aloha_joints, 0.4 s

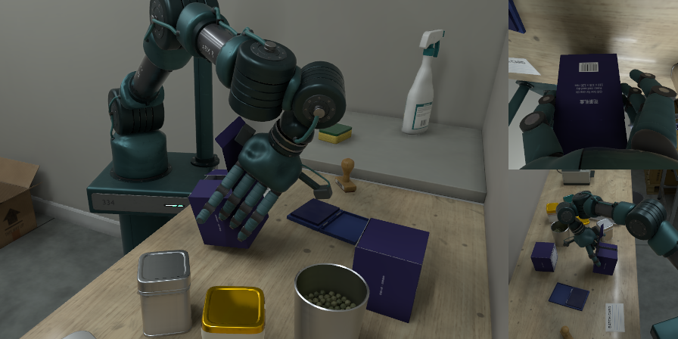R joints -34 49 62 -54 105 109, 478 333 104, -28 -44 -85, 93 -34 -14, 98, tips 0 -67 144, 35 62 147, 12 49 148, -12 49 148, -35 104 128. Camera 1151 380 462, -91 -4 -40, -6 100 2
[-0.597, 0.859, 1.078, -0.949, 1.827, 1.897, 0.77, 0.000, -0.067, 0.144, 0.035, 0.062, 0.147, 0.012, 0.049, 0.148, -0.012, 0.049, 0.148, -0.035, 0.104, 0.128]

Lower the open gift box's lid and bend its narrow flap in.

[-0.679, 0.970, 0.973, -0.958, 2.007, 2.045, 0.66, 0.000, -0.063, 0.144, 0.035, 0.062, 0.147, 0.012, 0.046, 0.148, -0.012, 0.046, 0.148, -0.035, 0.104, 0.128]
